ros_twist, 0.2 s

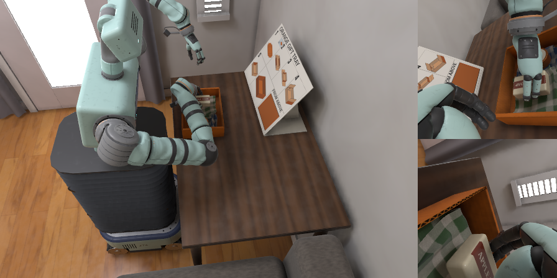R 350 197 60, 46 0 -89, -1 100 0, 47, tips 13 9 105, 17 69 106, 3 69 106. L 340 330 178, 0 0 -100, -67 74 0, 32, tips 12 -17 105, 18 -62 106, 3 -61 106. Base. Camera 316 -791 1063, 4 61 -79, 100 -8 -1

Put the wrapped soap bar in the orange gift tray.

right_twist: {linear: {x: -0.004, y: -0.001, z: -0.064}, angular: {x: 0.00, y: 0.00, z: 0.00}}
right_gripper: {position: 0.032}
right_thumb: {thumb_x: 0.000, thumb_y: 0.000, thumb_z: 0.000}
right_index: {index_x: 0.000, index_y: 0.000, index_z: 0.000}
right_middle: {middle_x: 0.000, middle_y: 0.000, middle_z: 0.000}
left_twist: {linear: {x: 0.000, y: 0.000, z: 0.000}, angular: {x: 0.00, y: 0.00, z: 0.00}}
left_gripper: {position: 0.032}
left_thumb: {thumb_x: 0.000, thumb_y: 0.000, thumb_z: 0.000}
left_index: {index_x: 0.000, index_y: 0.000, index_z: 0.000}
left_middle: {middle_x: 0.000, middle_y: 0.000, middle_z: 0.000}
cmd_vel: {linear: {x: 0.000, y: 0.000}, angular: {z: 0.00}}
